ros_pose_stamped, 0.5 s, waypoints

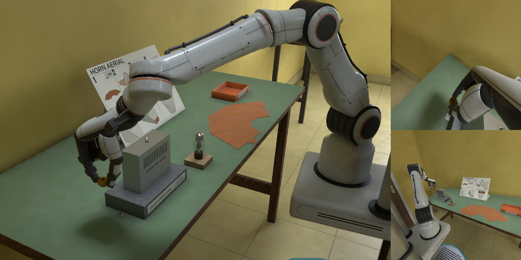R 595 477 152, 0 -1 -100, 100 -9 0, 11, tips 21 43 176, 22 86 178, 9 64 89, -15 60 80, -31 60 72. Camera 99 1145 667, 33 -84 -43, -93 -37 2
pose: {position: {x: 0.5954, y: 0.4768, z: 0.1523}, orientation: {x: 0.740, y: 0.673, z: -0.004, w: 0.004}}
gripper: {position: 0.0107}
thumb: {thumb_x: 0.0214, thumb_y: 0.0431, thumb_z: 0.1764}
index: {index_x: 0.0223, index_y: 0.0859, index_z: 0.1779}
middle: {middle_x: 0.0093, middle_y: 0.0643, middle_z: 0.0888}
ring: {ring_x: -0.0145, ring_y: 0.0604, ring_z: 0.0800}
little: {little_x: -0.0314, little_y: 0.0596, little_z: 0.0722}

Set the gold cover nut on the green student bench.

pose: {position: {x: 0.5953, y: 0.4769, z: 0.0473}, orientation: {x: 0.738, y: 0.675, z: 0.003, w: 0.003}}
gripper: {position: 0.0000}
thumb: {thumb_x: 0.0223, thumb_y: 0.0580, thumb_z: 0.1723}
index: {index_x: 0.0245, index_y: 0.0711, index_z: 0.1729}
middle: {middle_x: 0.0092, middle_y: 0.0643, middle_z: 0.0886}
ring: {ring_x: -0.0147, ring_y: 0.0600, ring_z: 0.0802}
little: {little_x: -0.0309, little_y: 0.0595, little_z: 0.0721}
